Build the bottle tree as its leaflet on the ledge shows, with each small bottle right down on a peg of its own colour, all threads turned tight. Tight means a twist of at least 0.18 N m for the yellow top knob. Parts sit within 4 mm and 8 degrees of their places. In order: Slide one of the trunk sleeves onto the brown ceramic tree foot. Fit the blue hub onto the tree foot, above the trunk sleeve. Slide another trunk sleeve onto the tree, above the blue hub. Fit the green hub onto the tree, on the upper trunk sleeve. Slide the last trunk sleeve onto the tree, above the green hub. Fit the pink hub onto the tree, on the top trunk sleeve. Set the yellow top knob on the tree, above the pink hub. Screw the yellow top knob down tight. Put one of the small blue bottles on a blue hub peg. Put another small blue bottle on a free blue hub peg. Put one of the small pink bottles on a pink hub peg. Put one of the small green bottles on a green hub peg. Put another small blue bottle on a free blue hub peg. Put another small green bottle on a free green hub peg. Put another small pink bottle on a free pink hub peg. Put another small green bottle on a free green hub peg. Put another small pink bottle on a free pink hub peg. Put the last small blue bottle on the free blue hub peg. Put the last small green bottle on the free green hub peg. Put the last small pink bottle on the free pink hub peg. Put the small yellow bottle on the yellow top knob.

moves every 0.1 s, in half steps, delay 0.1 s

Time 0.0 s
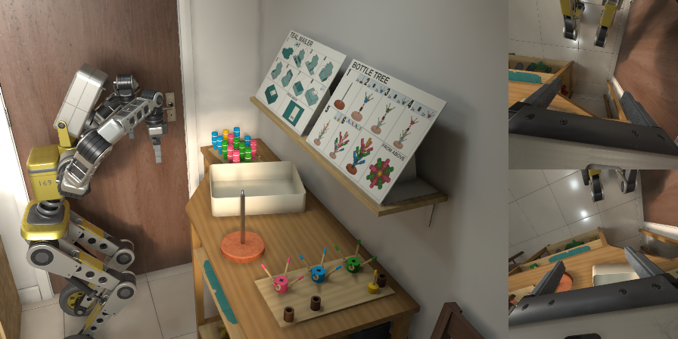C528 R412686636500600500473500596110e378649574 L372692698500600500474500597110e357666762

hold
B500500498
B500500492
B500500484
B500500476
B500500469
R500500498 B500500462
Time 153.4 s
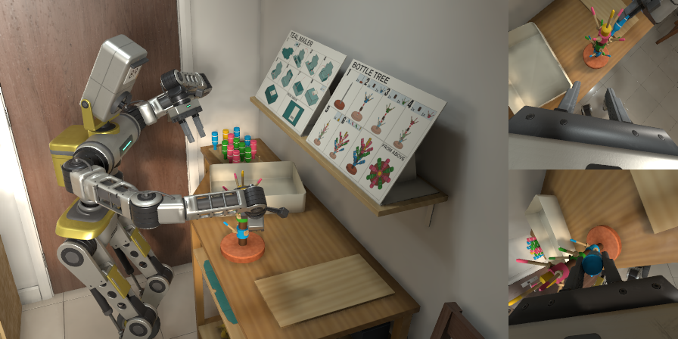C528 R503708560504578562505562422031e430664511 L452663620539588472442500419046e445641701

hold
hold
R499506506500498500500 L499504512500498502500
R499514514 L499510528497494506500
R496524522500498498500 L499518552495490510500
R491532527 L499526572495486514500
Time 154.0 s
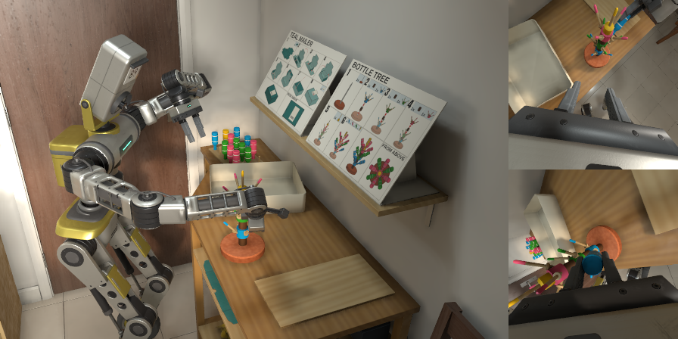C528 R503710562504578562506562422031e431666511 L452664624538588472444497417046e443644707

R487538531 L500530590495484514500
R485540531e500508498 L501532599497484514500
R488534525e502508500 L501534602499482514500
R493520515502500500512 L501534602499482512500
R497510508 L503534603499484512500
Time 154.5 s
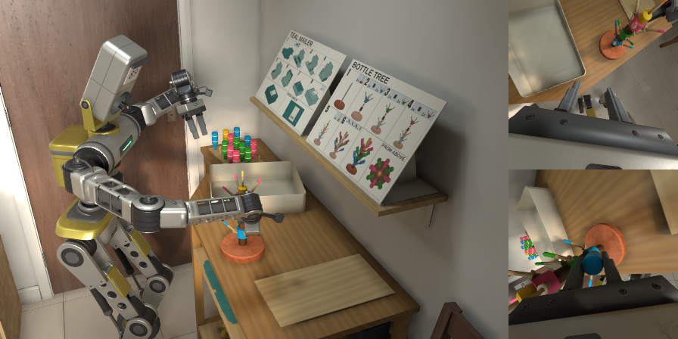C528 R500719569504578562506562422032e430669511 L452673649531591474459488410046e422657729

R498500502 L503534603499484512500
R499490492 L503534603501482510500
R500478482 L501534602501482510500
R499462470 L501534602501482510500
R498450462498500500500 L503536603501480510500
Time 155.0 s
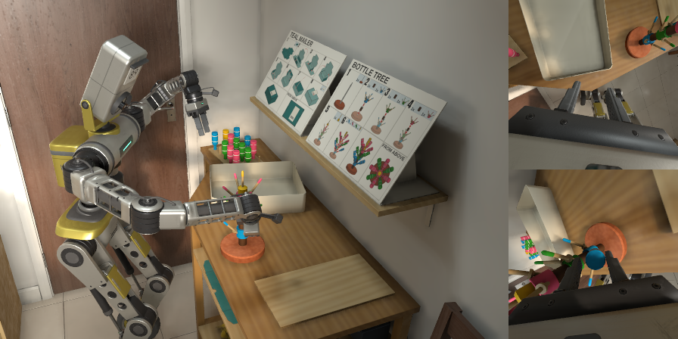C528 R500717567504578563506563422043e429667509 L452682677525594477475483405046e393662739

R496454461494502495500 L503536603503480510500
R491462469489506493500 L503536603503480510500
R477456468481510486500 L503536603503480508500e452500500
R459444466478514482500 L503536603503480508500
R443434467476514480500 L501536602503478508500
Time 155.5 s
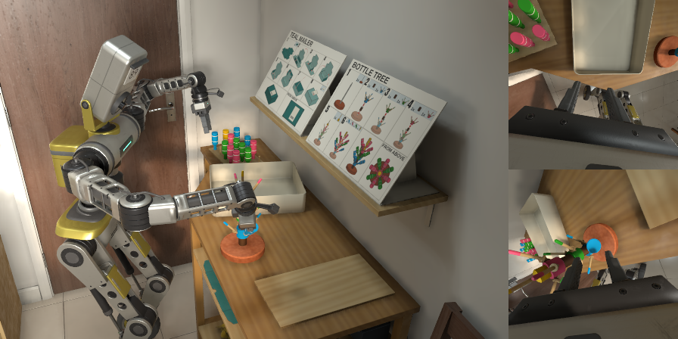C528 R496704558514583554506553416043e419658499 L453692705520596482494483402046e377661740

R433430468474514479500 L501538602503476510500
R428428471472516479500 L501538602503476510500
R428428475472516479500 L501538602505476511500
R428430477474514479500 L501538600505474509500e506500501
R430432475474514481500 L503538599505474509500e512502501
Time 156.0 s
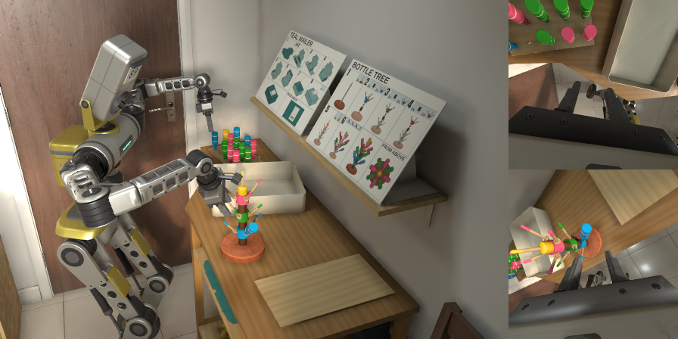C528 R478685550538588528502530405043e400648489 L453702733513598488518486403046e374660739

R432434472472516481500 L501538599505474509500e518506504
R437438470472516479500 L499540600505472511500
R441446466474514481500 L501540600505470509500
R449454465477512484500 L499542600505470509500
R463468470483508488500 L499542598505468509500
